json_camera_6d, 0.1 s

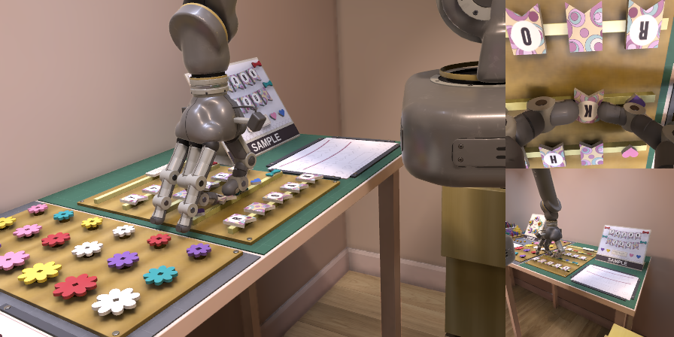R -55 51 880, 7 96 27, -66 25 -71, 18, tips 0 -23 157, 30 106 171, 0 18 159, -30 106 171. Camera 321, -9 -95 -30
{"arm": {"position": [-0.055, 0.051, 0.880], "rotation": [0.747, 0.131, -0.652, -0.661, 0.250, -0.707], "gripper": 0.018, "thumb": [0.000, -0.023, 0.157], "index": [0.030, 0.106, 0.171], "middle": [0.000, 0.018, 0.159], "ring": [-0.030, 0.106, 0.171]}}

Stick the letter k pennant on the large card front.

{"arm": {"position": [-0.055, 0.051, 0.880], "rotation": [0.747, 0.131, -0.651, -0.661, 0.248, -0.708], "gripper": 0.016, "thumb": [0.000, -0.022, 0.156], "index": [0.030, 0.108, 0.169], "middle": [0.000, 0.017, 0.159], "ring": [-0.030, 0.108, 0.169]}}
